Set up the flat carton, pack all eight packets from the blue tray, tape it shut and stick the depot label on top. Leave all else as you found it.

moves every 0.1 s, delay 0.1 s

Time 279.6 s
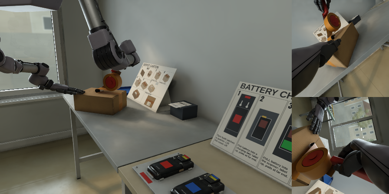C515 R451540567503572569410473533016t519528624i522561626m505558624r489549617l474535600e465514450 L381592557527596511411530465032t556396575i531355594m505344598r480353595l456377585e333518474

R475501509 Li499504504m500506507r500504504
R474500508499499498500 Li499504504m500506507
R474501508 Lm500506507
R474501508 Lm500507507
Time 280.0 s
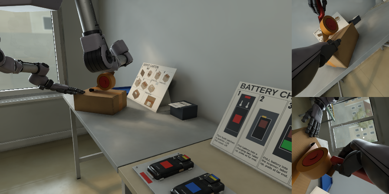C515 R441540571503572569409473532016t519529624i522561626m505558624r489549617l474535600e455518454 L381592557528595512411530465031t556396575i530356596m505345600r480355597l456377585e333518474

R474501508 Li499504504m500507508
R475501508 Lr500503504
R474501509 Li499504505m500507508
R476501508499500498500 Li500503504
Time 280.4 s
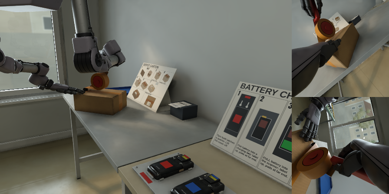C515 R430540575503572569409473532016t519529624i522561626m505558624r489549617l474534599e444520458 L381592557528595512411530465030t556396575i530357596m505345600r480355597l456377585e333518474

R478502507
R481503506499500497500 Li499504504m500508508r500502502
R483503505 L498505498
R485502505499500497500
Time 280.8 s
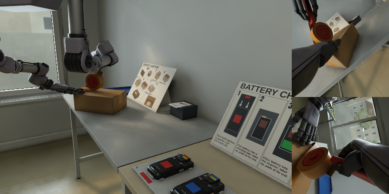C515 R422542577505573569409475533016t520528624i522561626m505558624r489549616l474534599e433520461 L381592557528595512411530465030t556396575i530357597m505346601r480355598l456377585e333518474

R485503504499500497500 Li499504505m500508509r500503503
R487504503
hold
Lr500502502
